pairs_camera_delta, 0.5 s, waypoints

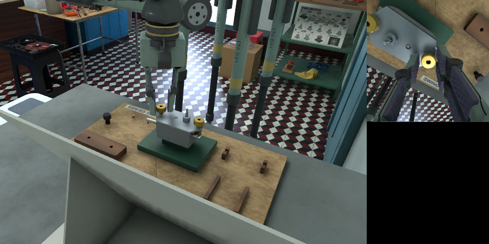R -47 -41 638, -5 84 55, -99 2 -12, 25. Camera 437, 5 -83 -55

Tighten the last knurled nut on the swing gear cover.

position x=-1 y=-1 z=+0 rotation rx=+3.5 ry=-55.4 rz=-36.3
